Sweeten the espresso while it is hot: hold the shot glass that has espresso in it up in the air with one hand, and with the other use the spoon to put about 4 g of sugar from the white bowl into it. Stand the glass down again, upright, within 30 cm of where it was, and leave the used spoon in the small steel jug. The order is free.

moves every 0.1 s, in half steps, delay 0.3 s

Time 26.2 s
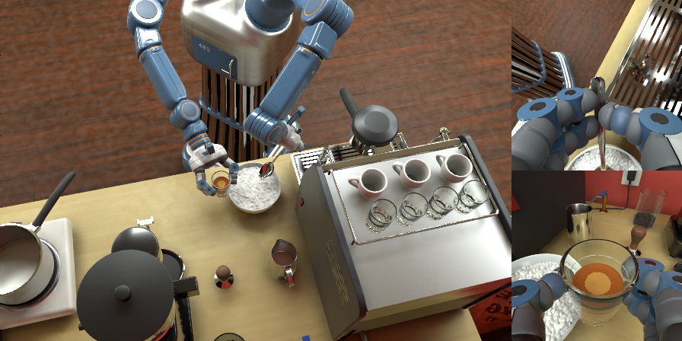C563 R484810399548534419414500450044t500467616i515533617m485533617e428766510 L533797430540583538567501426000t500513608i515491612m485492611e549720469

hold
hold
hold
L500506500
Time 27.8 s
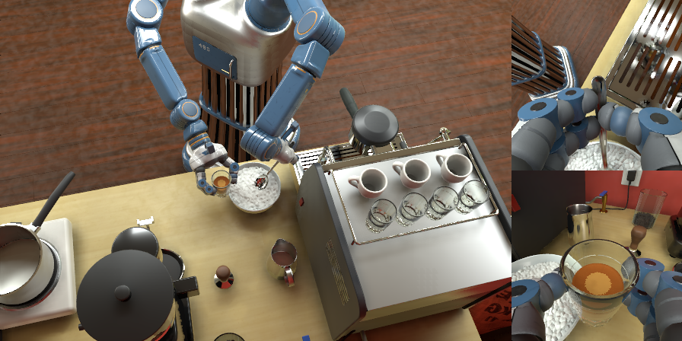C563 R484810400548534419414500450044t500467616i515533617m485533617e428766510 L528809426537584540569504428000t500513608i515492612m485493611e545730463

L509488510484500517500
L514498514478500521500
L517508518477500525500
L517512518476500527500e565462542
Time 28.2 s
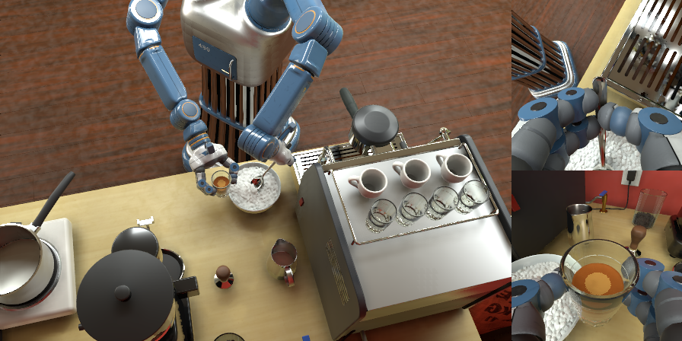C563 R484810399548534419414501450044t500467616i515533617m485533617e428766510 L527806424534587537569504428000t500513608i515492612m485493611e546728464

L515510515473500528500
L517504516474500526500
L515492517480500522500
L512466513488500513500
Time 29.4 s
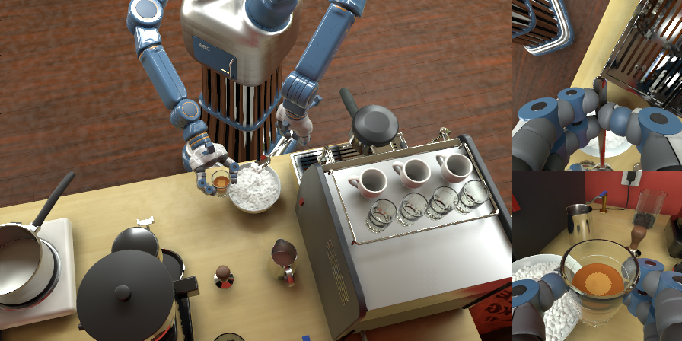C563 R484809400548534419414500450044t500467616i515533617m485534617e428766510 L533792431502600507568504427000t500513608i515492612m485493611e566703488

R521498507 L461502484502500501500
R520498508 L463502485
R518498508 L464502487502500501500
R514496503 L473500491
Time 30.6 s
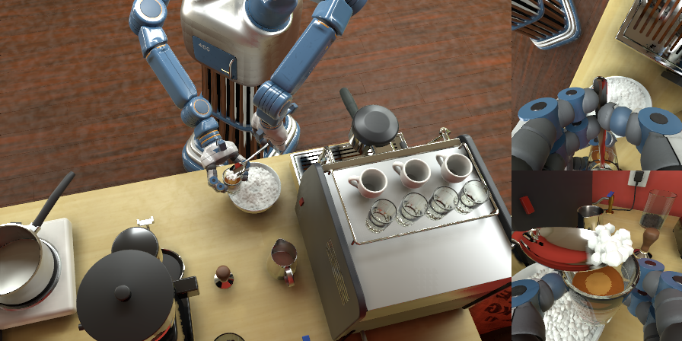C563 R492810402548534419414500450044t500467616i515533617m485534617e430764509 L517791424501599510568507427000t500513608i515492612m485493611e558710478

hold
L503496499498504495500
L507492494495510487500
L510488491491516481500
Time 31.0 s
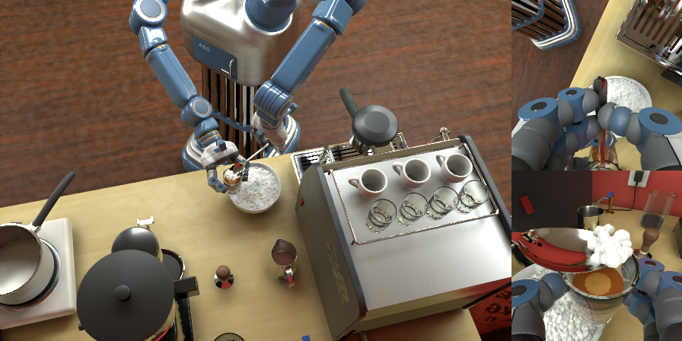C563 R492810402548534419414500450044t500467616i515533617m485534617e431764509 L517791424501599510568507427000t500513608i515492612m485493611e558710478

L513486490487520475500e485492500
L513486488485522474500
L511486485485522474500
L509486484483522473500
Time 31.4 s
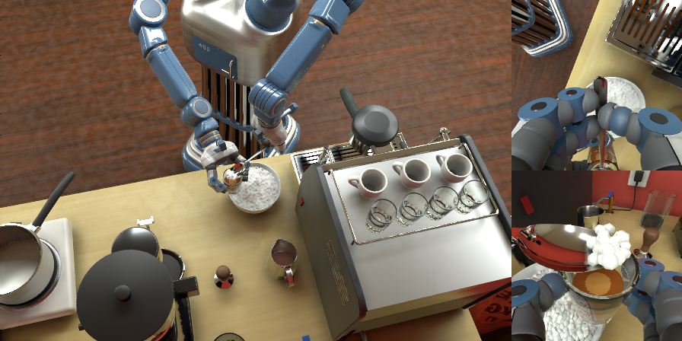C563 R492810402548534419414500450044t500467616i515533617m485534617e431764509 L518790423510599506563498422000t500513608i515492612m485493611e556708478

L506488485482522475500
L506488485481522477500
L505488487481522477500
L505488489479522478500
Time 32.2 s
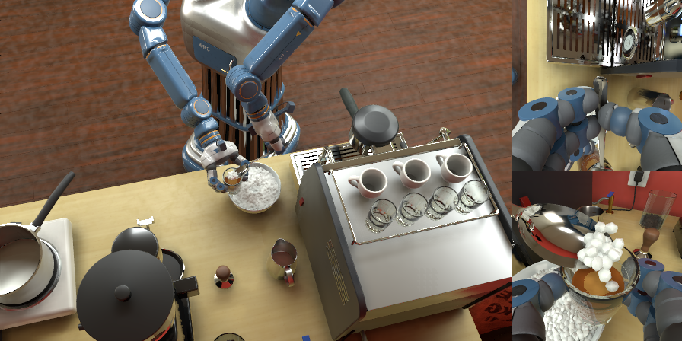C563 R492810402548534419414500450044t500467616i515533617m485534617e431764509 L521785416542586471526458413000t500513608i516492612m485493611e549703480

L501492492475520483500
L500494494474520485500
L500494494474520485500
L501494498472518484500e500508494
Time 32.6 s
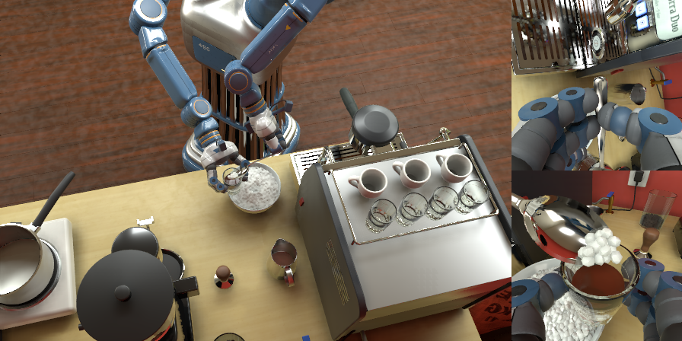C563 R492810402548534419414500450044t500467616i515533617m485534617e431764509 L522784414547572449504441420000t500513608i516492612m485493611e546701481

L499496502469516485500
L498498504469516485500
L495498507469514485500
L495500513467508486500
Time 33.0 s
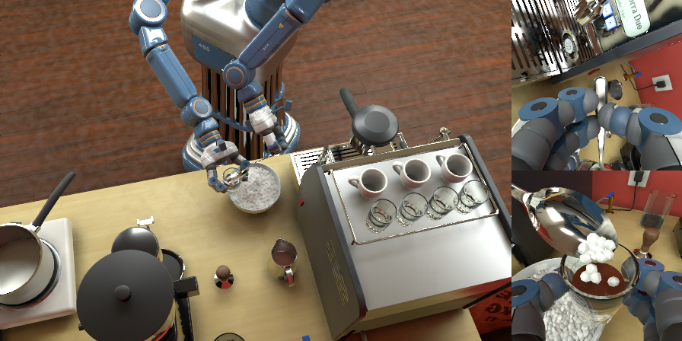C563 R492810402548534419414500450044t500467616i515533617m485534617e431764509 L522782412546554429485426434000t500513608i516493612m485493611e546701481

L493502517464504487500
L492504518464502487500
L492502520467500486500
L495502517472498489500e457534474
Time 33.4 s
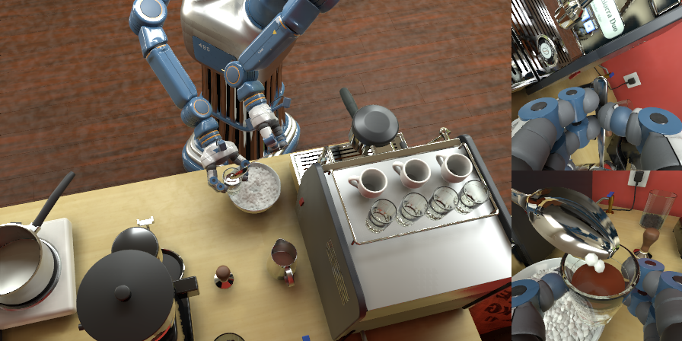C563 R492810402548534419414500450044t500467616i515533617m485534617e431764509 L521782413543533416472416453000t500513608i516493612m485493611e543706476

L495502513480500492500e457518484
L497500507489500495500e474508494
hold
L502498501
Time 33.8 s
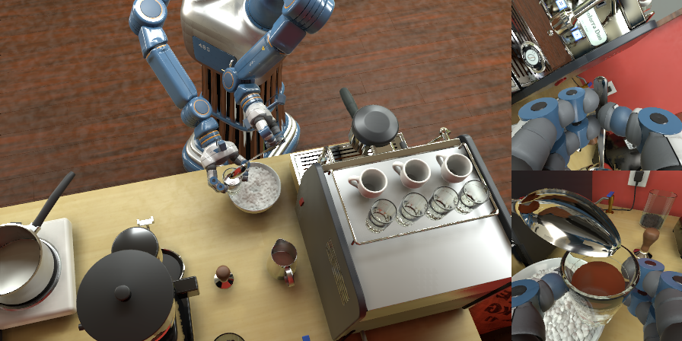C563 R492810402548534419414500450044t500467616i515533617m485534617e431764509 L519783418544504410463410477000t500513608i516493612m485493611e536715469

hold
L501498503
L508492508
L515482511e498474514
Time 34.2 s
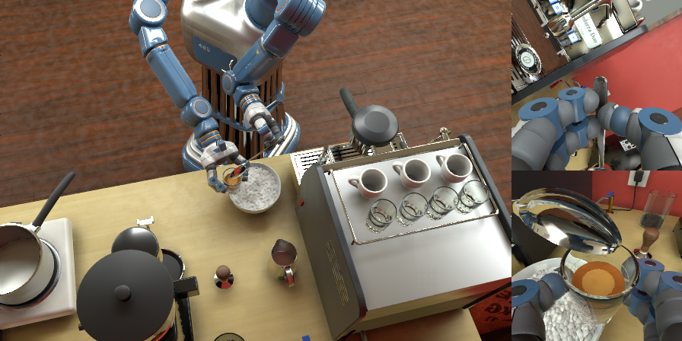C563 R492810402548534419414500450044t500467616i515533617m485534617e431764509 L519783418544499410461410482000t500513608i516493612m485493611e532716469

L520464504506502496500e500450530
R501498503 L520448489510504491500
R510496506 L510448459518506483500
R524494510500498500500 L497456429524508478500
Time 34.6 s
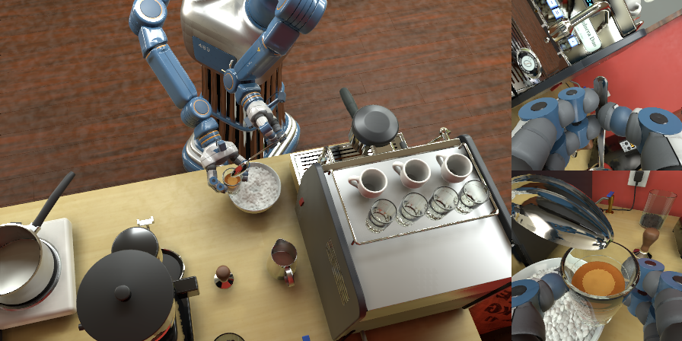C563 R492810402548534419414500450044t500467616i515533617m485534617e431764509 L520782419544499410461410482000t500513608i516493612m485493611e532713470

R541492517 L488466413524510473500
R555490523500498500500 L484480407525510471500
R567488526 L482492402524510467500
R569488526499498502500 L484500396522512463500
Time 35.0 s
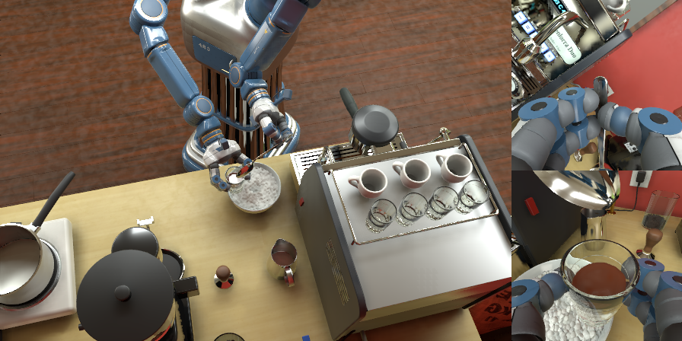C563 R494809403548534419414500449044t500467616i515533617m485534617e431763509 L522771411540506409449418472000t500513608i516493612m485493611e536702479

R571490527 L492504393520512463500e488536471
R571492527 L504504391517512459500e490544468
R572492530 L516504392514512456500e486548466
R571492532 L526506396513512453500e484552465
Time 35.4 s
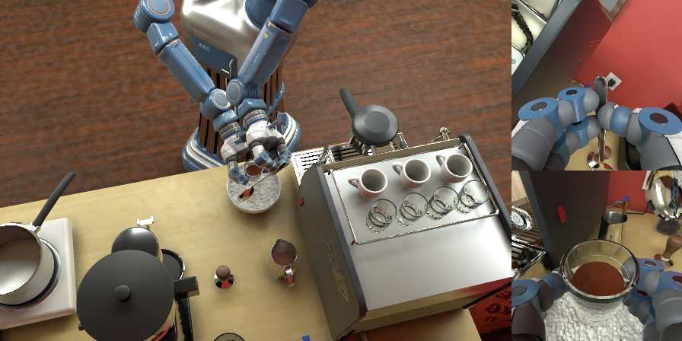C563 R508807408549534420415500448044t500467616i515533617m485534617e437758507 L519769389536512407429439464000t500513608i516493612m485493611e533703477

R571494533 L531516405514508451500e484560465
R570496535 L528524416514506451500
R571500533 L520524441511504463500
R572504530 L514516467507504477500
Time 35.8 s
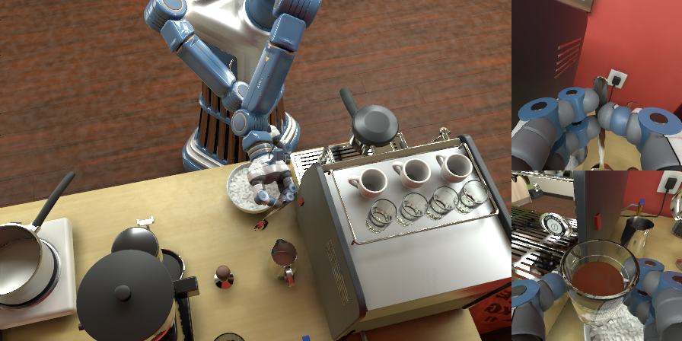C563 R524806414549534420415500448044t500467616i515533617m485534617e446754505 L521770365532512406411470466000t500513608i516493612m485493611e530714470

R572508525 L508508486503502488500
R570512518
R565518511500502500500
R555522508
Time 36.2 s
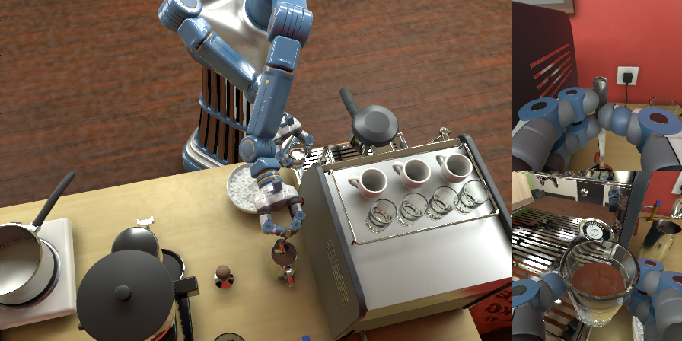C563 R539806421549534420415500448044t500467616i515533617m485534617e457752505 L526774351532511406405498468000t500513608i515492612m485493611e527725464

R533518505500502500500
R512512503
R502506501
R500502500
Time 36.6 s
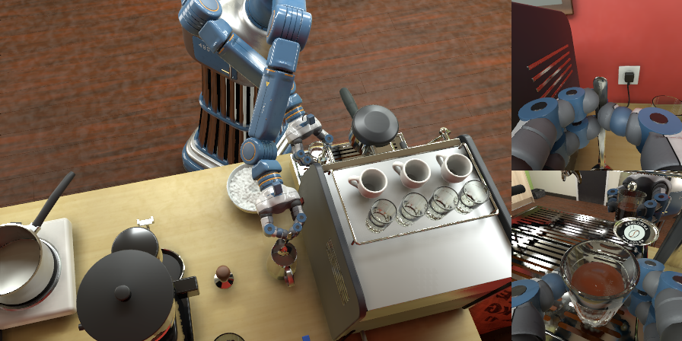C563 R554810423548534419414500449044t500467616i515533617m485534617e470757506 L526775350532510406405500468000t500513608i515492612m485493611e526726464

R499502502
hold
hold
hold
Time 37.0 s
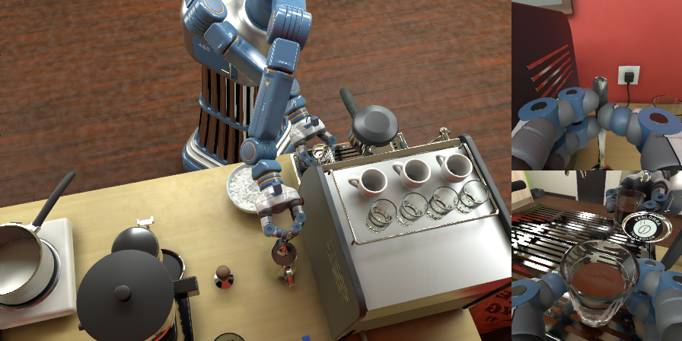C563 R555812423548534419414500449044t500467616i515533617m485534617e472758506 L526775350532510406405500468000t500513608i515492612m485493611e527726464

hold
hold
hold
hold
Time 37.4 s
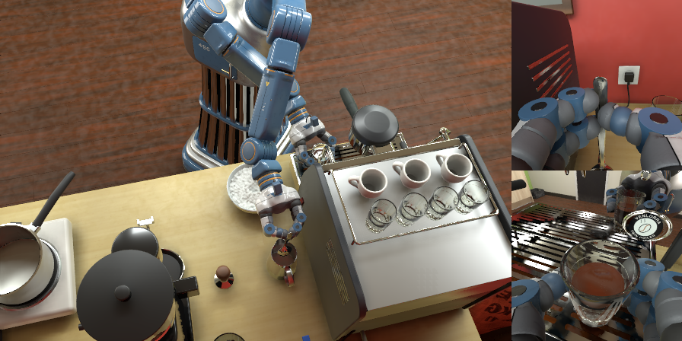C563 R555812423548534419414500449044t500467616i515533617m485534617e472759506 L526775350532510406405500468000t500513608i515492612m485493611e527726464

hold
Rt500507498i500494498m500494498 L500500504
Rt500502500i500498500m500498500 L501504509
Rt500499500i500501500m500501500 L502524510
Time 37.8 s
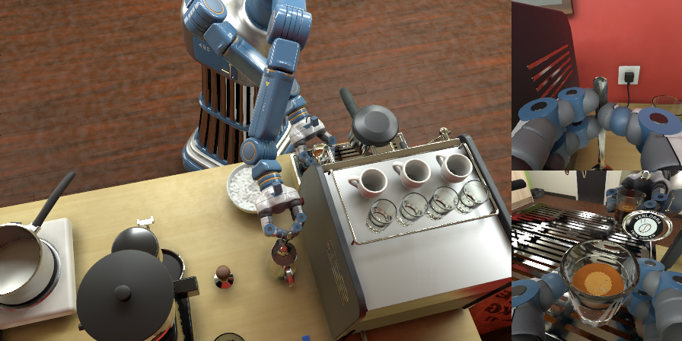C563 R555812423548534419414500449044t500467616i515533617m485534617e472759506 L526775350532510406405500468000t500513608i515492612m485493611e527726464

Rt500499500i500501500m500501500 L501548507
Rt500498500i500502500m500502500 L500562504
Rt500498500i500502500m500502500 L499566502
Rt500494500i500505500m500506500 L499568502e500552485
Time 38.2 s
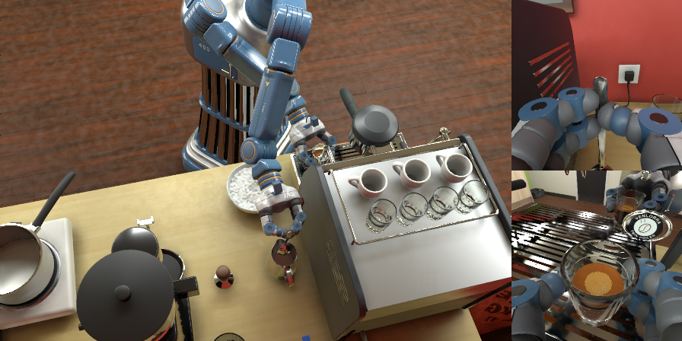C563 R555812423548534419414500449046t500466616i515534618m484534617e472759506 L526777352532510406405500468000t500513608i515492612m485493611e527726464

Rt500489500i500510500m500511500 L502566501
R496498509t500488500i500511500 L502556501
R489496521 L499544502
R476492538m500504500 L499532502
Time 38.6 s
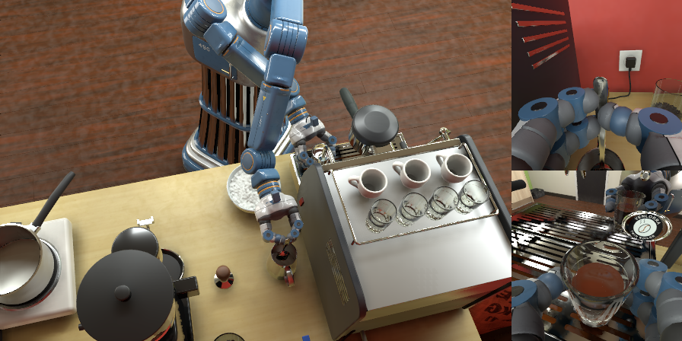C563 R555812423548534419414500449052t500463616i515537618m484537617e472759506 L526792352532510406405500468000t500513608i515492612m485493611e525736460

R470488552 L499524502
R464488561 L502514501
R463492565 L502508501
R460494566
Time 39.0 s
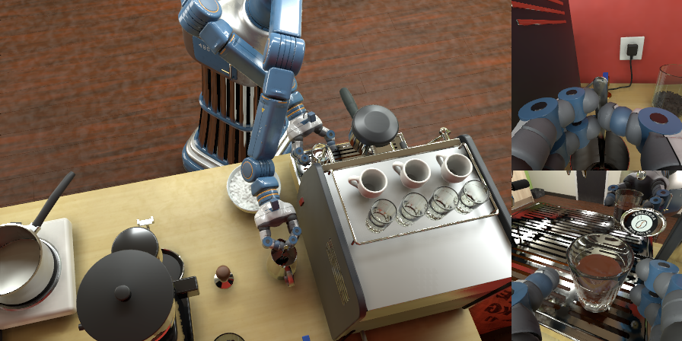C563 R552811428548534419414500449072t500452616i515546618m484546618e467756505 L526802352532510406405500468000t500513608i515492612m485493611e524745459

R461496562
R472498547
R483500530
R494500515
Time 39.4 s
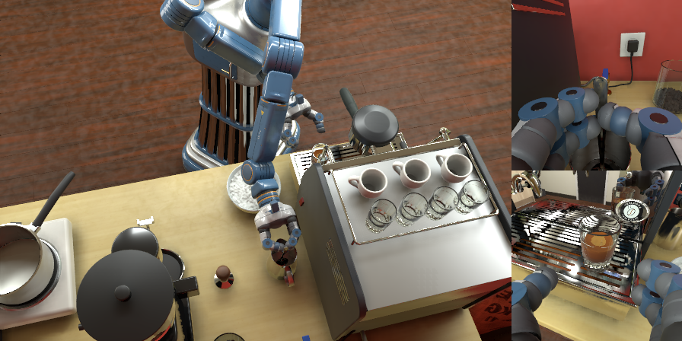C563 R544810442548534419414500449074t500451616i515547618m484547618e455750505 L526805352532510406405500468000t500513608i515492612m485493611e524747458

hold
hold
hold
Lt500502499i500497499m500496499
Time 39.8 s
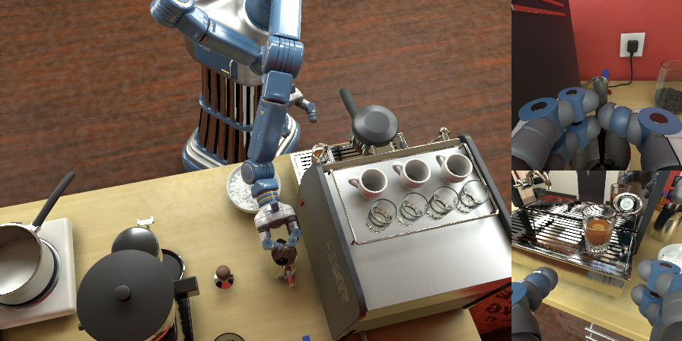C563 R540809449548534419414500449074t500451616i515547618m484547618e450749505 L526805352532510406405500468000t500513608i515492612m485493611e524747458

Lt500510500i500487499m500488500
Lt500513501i500482499m500481499
Lt500514501m500484500
Lt500510500i500488499m500487499
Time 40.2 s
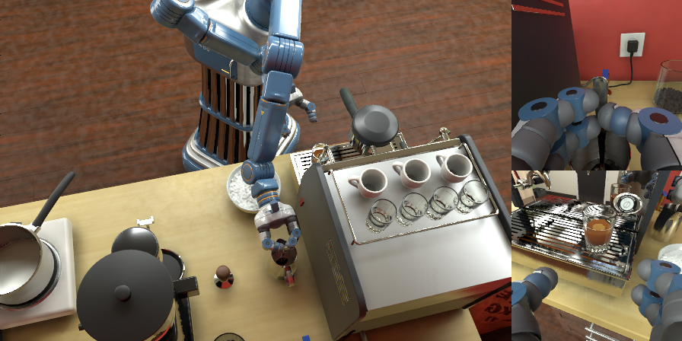C563 R540809449548534419414500449074t500451616i515547618m484547618e450749505 L526805352532510406405500468000t500513608i515492611m485492611e524747458

Lm500493499
hold
hold
hold
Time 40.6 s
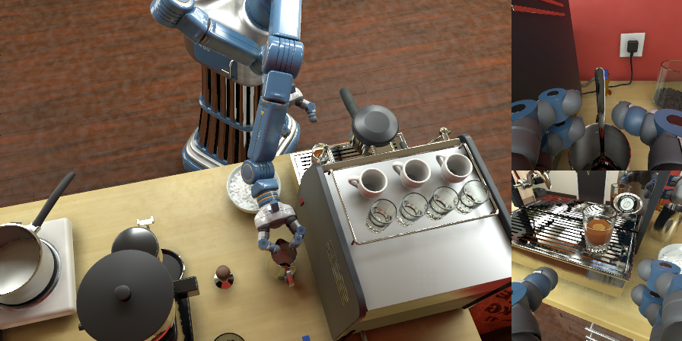C563 R540809449548534419414500449074t500451616i515547618m484547618e450749505 L526805352532510406405500468025t500525608i515478610m485478610e524747458

L499500502
L495496511
L493490523
R499498502 L488480540
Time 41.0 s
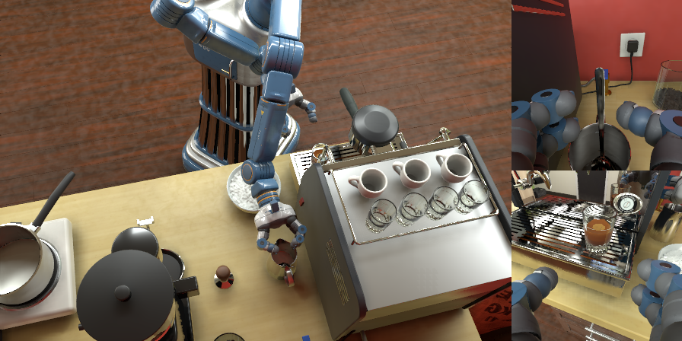C563 R540809449548534419414500449074t500451616i515547618m484547618e450749505 L526805352532510406405500468034t500529608i515473609m485473609e524747458

L481472557
L476456568e503426519
L476442574e507418525
L475434572
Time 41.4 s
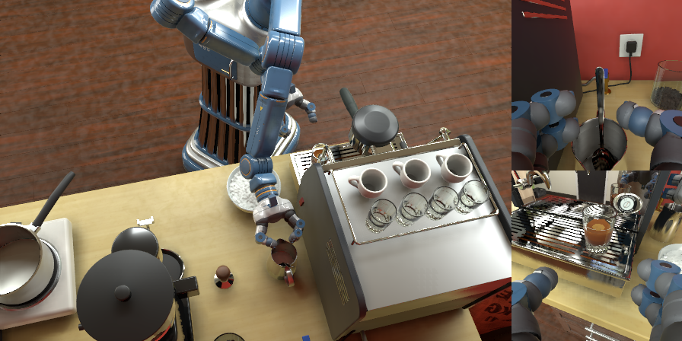C563 R540809449548534419414500449074t500451616i515547618m484547618e450749505 L525803357532510406405500468034t500529608i515473609m485473609e524741459

L477436566
L481452551
L489470532
L497484514
